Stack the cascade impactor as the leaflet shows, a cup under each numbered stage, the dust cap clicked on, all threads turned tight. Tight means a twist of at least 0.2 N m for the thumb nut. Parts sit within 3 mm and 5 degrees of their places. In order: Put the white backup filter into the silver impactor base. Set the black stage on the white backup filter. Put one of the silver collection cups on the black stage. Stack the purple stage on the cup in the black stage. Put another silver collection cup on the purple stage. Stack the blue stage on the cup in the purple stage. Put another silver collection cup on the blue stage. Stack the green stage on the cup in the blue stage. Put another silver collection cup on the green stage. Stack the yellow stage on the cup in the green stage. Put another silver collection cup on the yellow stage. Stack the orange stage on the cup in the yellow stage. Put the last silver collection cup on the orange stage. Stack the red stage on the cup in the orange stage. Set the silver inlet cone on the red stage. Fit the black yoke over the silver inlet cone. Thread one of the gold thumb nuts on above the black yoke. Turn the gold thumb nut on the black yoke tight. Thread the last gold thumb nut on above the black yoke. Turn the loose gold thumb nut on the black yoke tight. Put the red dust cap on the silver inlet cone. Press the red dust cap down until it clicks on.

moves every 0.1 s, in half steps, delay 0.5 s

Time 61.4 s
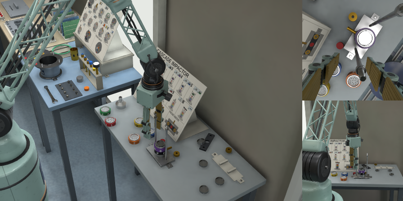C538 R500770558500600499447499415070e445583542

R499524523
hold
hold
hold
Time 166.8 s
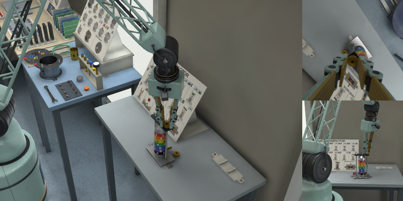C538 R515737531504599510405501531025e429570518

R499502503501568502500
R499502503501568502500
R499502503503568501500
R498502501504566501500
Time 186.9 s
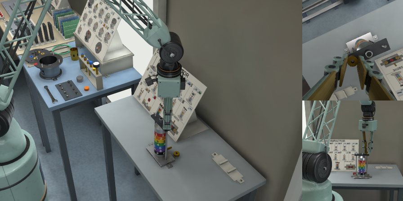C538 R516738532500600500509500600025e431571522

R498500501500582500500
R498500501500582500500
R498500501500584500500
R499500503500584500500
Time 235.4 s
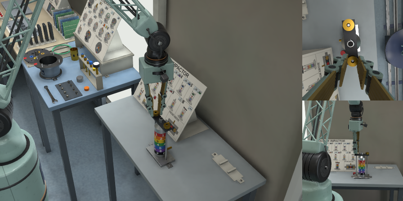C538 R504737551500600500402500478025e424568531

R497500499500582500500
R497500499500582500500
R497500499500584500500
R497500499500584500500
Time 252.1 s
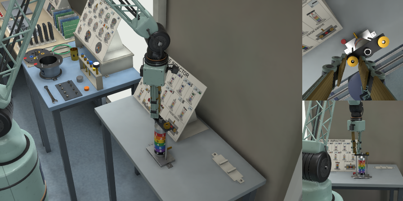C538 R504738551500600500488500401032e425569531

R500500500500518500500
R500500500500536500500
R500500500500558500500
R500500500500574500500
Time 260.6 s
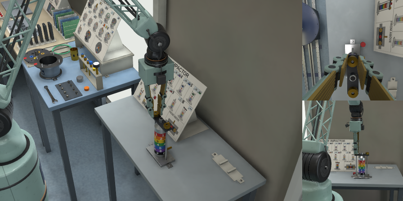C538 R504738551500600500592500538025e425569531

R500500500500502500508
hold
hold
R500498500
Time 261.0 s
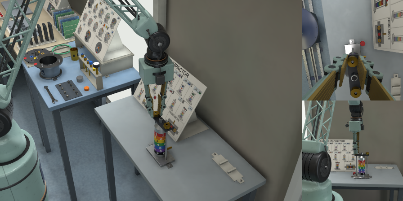C538 R504738551500600500595500530025e425569531

R500490500
R500482500500500500466
R500486500
hold
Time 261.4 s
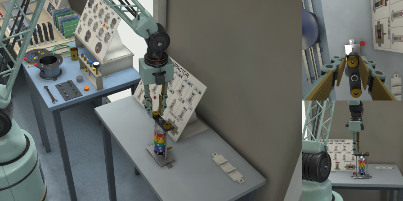C538 R504738551500600500595500530034e425569531

hold
hold
R498506501
R500512500
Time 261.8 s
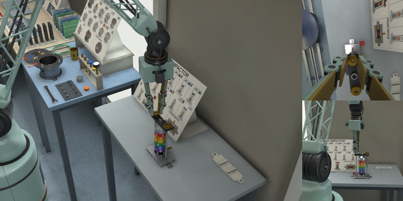C538 R504736551500600500595500530011e423568531

R500516500
R500518500
R500524500
R500530500
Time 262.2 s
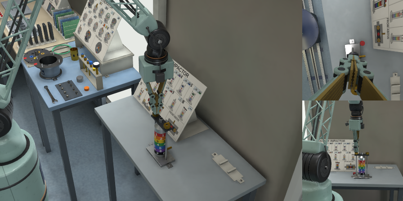C538 R504736551500600500595500530000e423568531

R500536500
R500542500
R500542500500510500500
R500542500500522500500
R500542500500536500500
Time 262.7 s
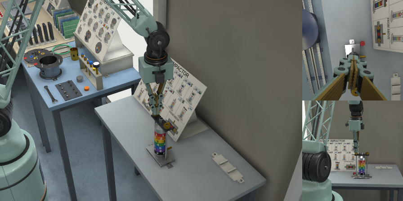C538 R504737551500600500595500530000e424568531

R500542500500546500500
R500542500500552500500
R500542500500554500500
R500542500500554500500
R500542500500552500500
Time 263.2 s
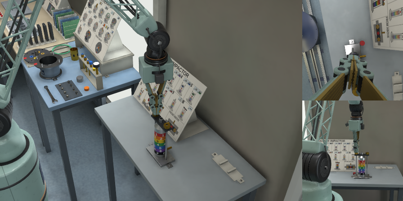C538 R504737551500600500597500523000e424568531

R500542500500544500500
R501542502500534500500
R501542502500522500500
hold
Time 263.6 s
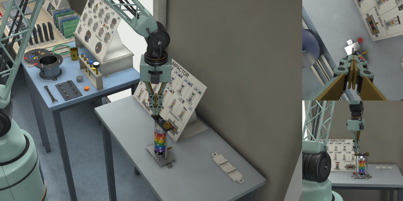C538 R504737551500600500600500490000e424568531

hold
hold
R501526502
R501510502
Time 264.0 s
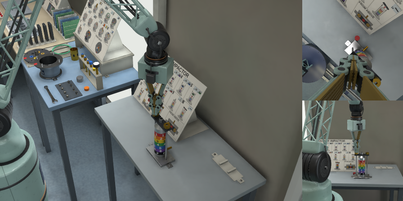C538 R504737551500600500591500459000e424568531

R502496508
R509484514
R520482529
R532496542
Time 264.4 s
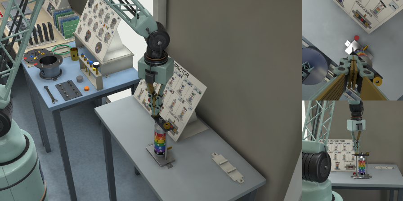C538 R504737551500600500591500458000e424568531

R540518553
R540534555500500500536
R536552549498504501500
R532570540496510501500
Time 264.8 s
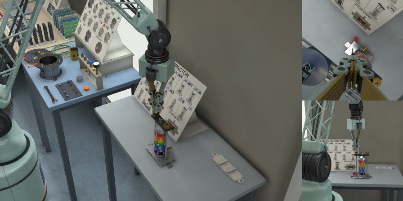C538 R505735553500600500590500457000e423568531

R523586526492518502500
R515594514490524503500
R506602500489528505500
R496602489490526507500
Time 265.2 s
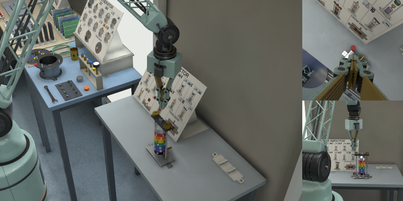C538 R513739563499600499590500457000e430572537

R488592481491518505500
R485582478494510502500
R486560481
R493542490501502497500
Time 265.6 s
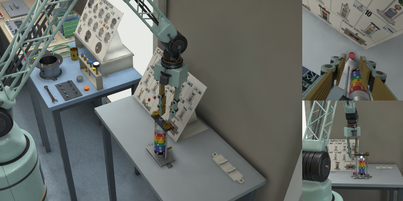C538 R518757568495600493583500444036e445584546

R496522495
hold
R500500500
hold
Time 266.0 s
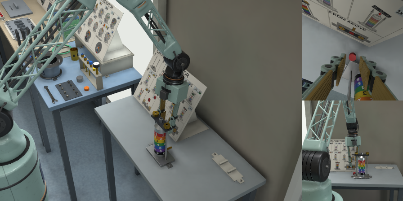C538 R515776564489599488576501435036e459596551

R501502502
R500512500
R500524500
R500536500
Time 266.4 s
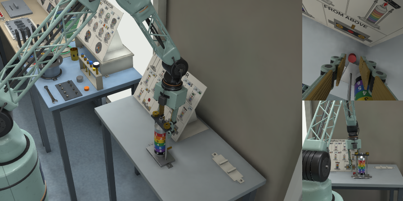C538 R514780563490599489575500434036e461598551

R501536502
R501530502
R500520500
hold
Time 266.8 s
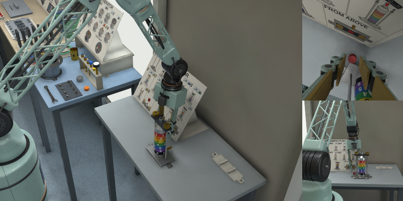C538 R514782563490599488575500434036e462599551

R500502500
hold
R500500500500500500484
hold
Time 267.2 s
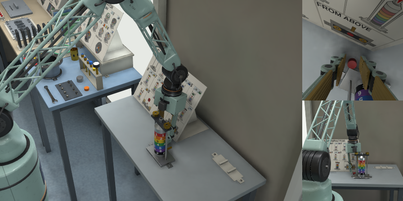C538 R515788564489599488575500434036e466603553

hold
hold
hold
hold
R500484500500498500495
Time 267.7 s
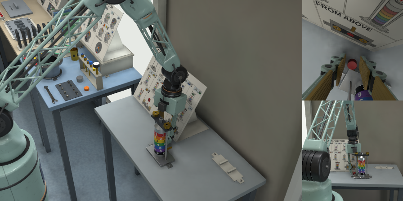C538 R514789564490599488575500434036e466604553

R502466499500496500500
R506442498500486500500
R513430496500476500500
R517422493498468501500
R520424492498464501500
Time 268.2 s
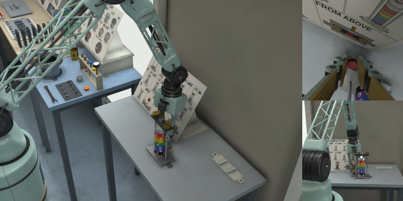C538 R514789564490599488575500434023e466603553

R520428492498462501500
R520432490498462501500
R518434490498462501500
R518436490498462501500
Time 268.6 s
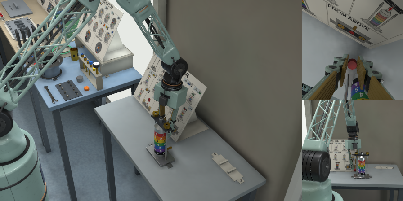C538 R516778563492599488582500442023e460597551

R515436487498462501500
R512438486500462500500
R507438483500462500500
R503438482498462501500
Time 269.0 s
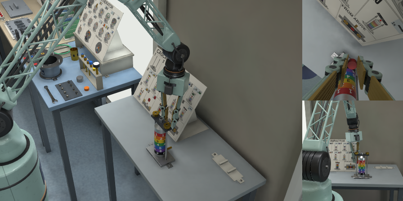C538 R520761561496599486595500470023e450587547

R496436480498462501500
R488436476498462501500
R471444469498462501500
R458456465499464503500
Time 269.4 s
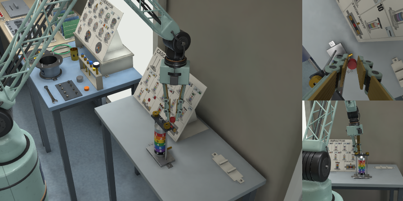C538 R523749559500599485600500494023e444582544

R446476460501466502500
R444496461501470502500
R455514470499478503500
R472522484499488503500
